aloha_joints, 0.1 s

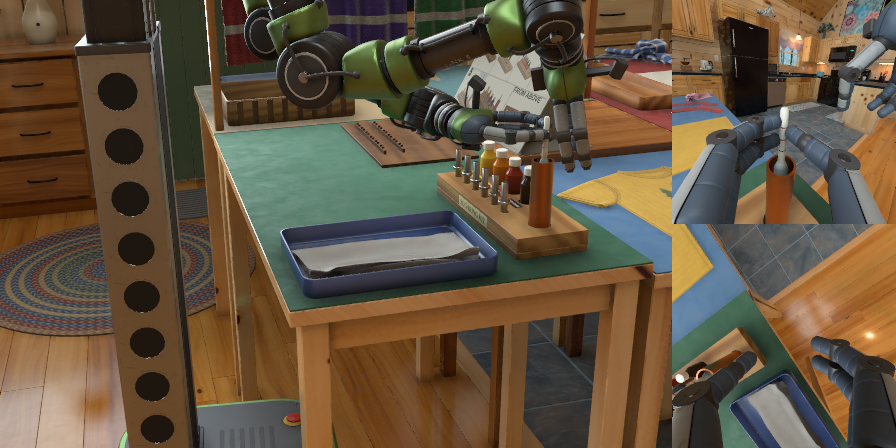R joints 29 15 98 46 -102 93, 562 -382 1017, 22 -1 -98, -36 -93 -7, 59, tips 0 -39 145, 12 37 146, -12 38 146. L joints -37 10 66 107 -38 -23, 565 -219 1001, 83 -55 -1, -55 -83 -2, 3, tips 0 10 146, 12 -11 146, -12 -10 147. Torso joints 748. Base. Camera 74 -1561 1389, 10 93 -36, 99 -12 -3
[-0.652, 0.169, 1.151, 1.872, -0.666, -0.404, 0.02, 0.000, 0.010, 0.146, 0.012, -0.011, 0.146, -0.012, -0.010, 0.147, 0.503, 0.255, 1.705, 0.809, -1.773, 1.619, 0.47, 0.000, -0.039, 0.145, 0.012, 0.037, 0.146, -0.012, 0.038, 0.146, 0.748, 0.000, 0.000, 0.000]

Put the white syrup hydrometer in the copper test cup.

[-0.650, 0.174, 1.128, 1.890, -0.673, -0.428, 0.00, 0.000, -0.007, 0.138, 0.012, 0.004, 0.139, -0.012, 0.006, 0.139, 0.503, 0.255, 1.705, 0.810, -1.773, 1.619, 0.47, 0.000, -0.038, 0.145, 0.012, 0.037, 0.146, -0.012, 0.037, 0.146, 0.748, 0.000, 0.000, 0.000]
